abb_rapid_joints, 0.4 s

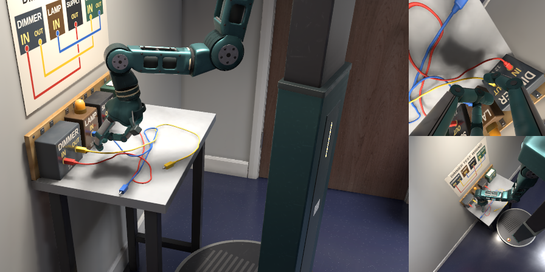R joints -46 3 93 5 -108 20, 339 250 71, 41 21 -89, 80 39 46, 30, tips 0 23 124, 20 12 153, -20 12 153. Torso joints 780. Base. Camera -400 1049 672, 43 -77 -47, -87 -50 3
MoveAbsJ [-45.9,3.3,92.8,4.9,-107.7,20.4], vmax, fine, tool0;
g_MoveTo 29.8;
Set_thumb [0.0,22.6,123.8];
Set_index [20.4,11.8,152.6];
Set_middle [-20.4,11.8,152.5];
Set_torso [779.7];
Set_base [0.0,0.0,0.0];

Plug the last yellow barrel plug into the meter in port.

MoveAbsJ [-45.6,-5.5,103.6,0.5,-110.5,2.3], vmax, fine, tool0;
g_MoveTo 29.6;
Set_thumb [0.0,22.5,123.9];
Set_index [21.0,11.7,151.8];
Set_middle [-20.0,12.1,152.6];
Set_base [0.1,0.0,0.0];
